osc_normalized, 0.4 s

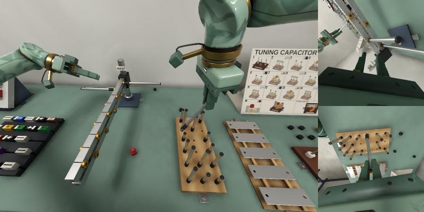R 486 -36 213, 7 -12 -99, 92 40 2, 9. L 551 404 191, 28 -88 -39, 66 47 -58, 28. Base. Head 17 43. Camera 214 25 429, 70 22 -68, 29 -96 0

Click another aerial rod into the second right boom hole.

[0.211, 0.182, -0.080, 0.435, 0.174, -0.038, 1.00, 0.084, -0.164, 0.031, -0.032, 0.361, 0.287, 0.49, 0.000, 0.000, 0.000, 0.000, 0.000]
